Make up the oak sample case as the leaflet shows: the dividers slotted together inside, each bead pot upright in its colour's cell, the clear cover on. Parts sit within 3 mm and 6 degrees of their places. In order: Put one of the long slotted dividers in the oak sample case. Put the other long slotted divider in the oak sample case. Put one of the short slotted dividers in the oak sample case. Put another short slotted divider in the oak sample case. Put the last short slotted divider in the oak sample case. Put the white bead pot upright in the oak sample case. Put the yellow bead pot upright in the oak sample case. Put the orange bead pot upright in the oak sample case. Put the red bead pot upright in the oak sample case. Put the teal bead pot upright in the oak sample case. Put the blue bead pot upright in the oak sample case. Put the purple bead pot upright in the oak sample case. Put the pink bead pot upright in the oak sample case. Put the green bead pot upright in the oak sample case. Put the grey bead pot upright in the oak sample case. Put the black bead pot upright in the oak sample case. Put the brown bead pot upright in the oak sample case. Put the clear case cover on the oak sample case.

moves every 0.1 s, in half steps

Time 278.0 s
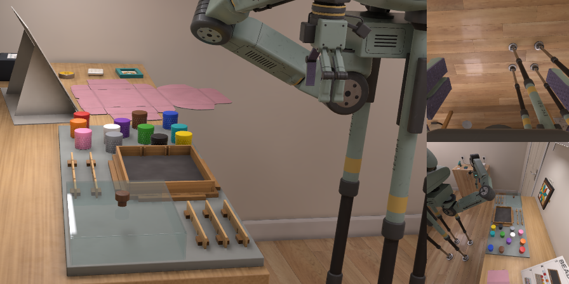C518 R558582587500600500483500599120e505558651

hold
B503503501
B509509503
B518519506
B527527508
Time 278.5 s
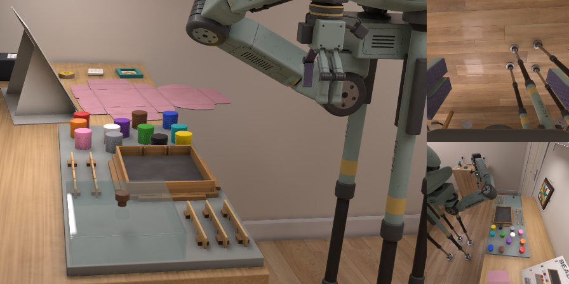C518 R556582582500600500482500598120e503558645

B533534510
B536537511
B536537511
B532533510
B526527508
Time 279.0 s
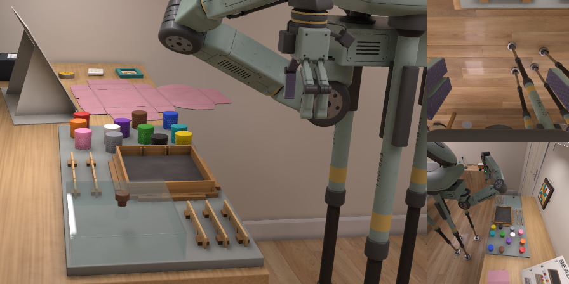C518 R544583556500600500478500598120e490558619

B519518506
B510509503
hold
hold
hold
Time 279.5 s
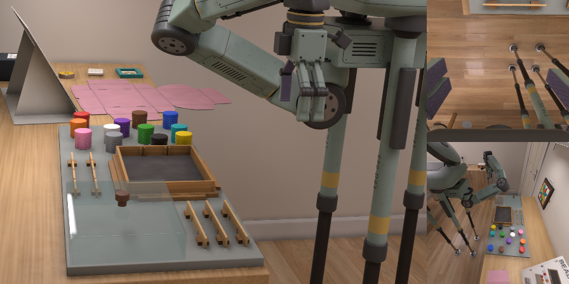C518 R542582551500600500477500597120e486558612

hold
hold
hold
R480510528
R459518561e473514578
R441526585e471514617
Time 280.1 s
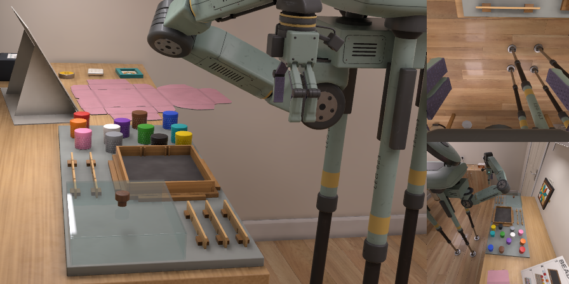C518 R540584555500600500477500597120e484560619

R436528596e480510640
R431532603e490516653
R431530605e506516656
R431530603e523516658
R432532601e545508661
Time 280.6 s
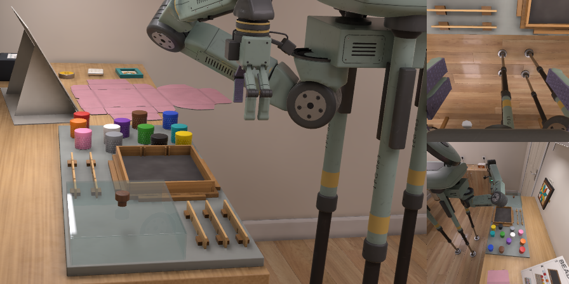C518 R521592583500600499477501597120e483564659

R430532605e565506661
R433530604e578510647
R433530604e588512635
R432530601502502501500e600502618
R439528591e598496595
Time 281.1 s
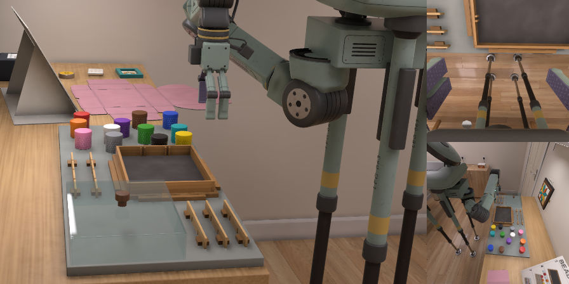C518 R505600608500600499477501597120e503568697

R449524578e579500567
R469514545e542504534
R485504518e513502510
hold
hold
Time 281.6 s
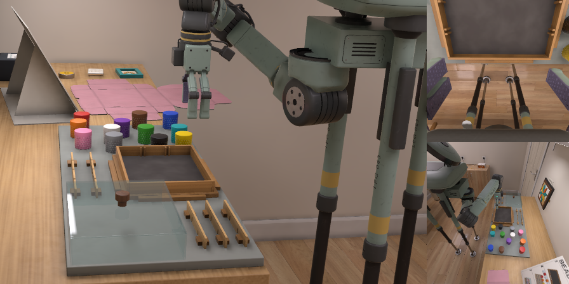C518 R496604621500600500478500598120e514568706

hold
R468510492500526500460
R436520486500552500460
R418524482500566500460
R414524481500572500460e485464469
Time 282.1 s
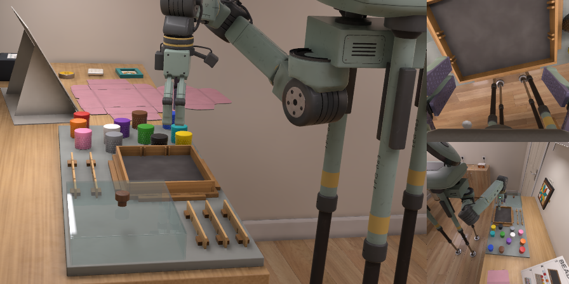C518 R485607619501600500509500600108e512565703

R414524481499574502460e471484467
R412524482501574503460e458506468
R411526479499572502460
R412526480499572502460e459510464
R412528480499574502460e454522461
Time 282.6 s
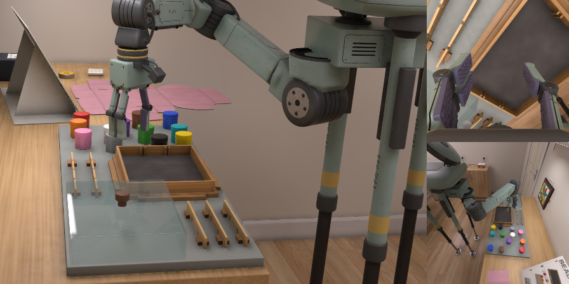C518 R464613615501600500563499578067e503563693

R414534481499574502460e457520463
R429544483501570503467
R443548485501562503500
R467534491499540502500
R486518498499520502500
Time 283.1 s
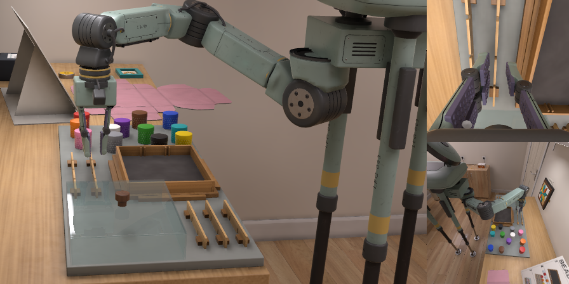C518 R445624610501600500597499525020e494567685

hold
hold
hold
R501524498
R501548498499500502500
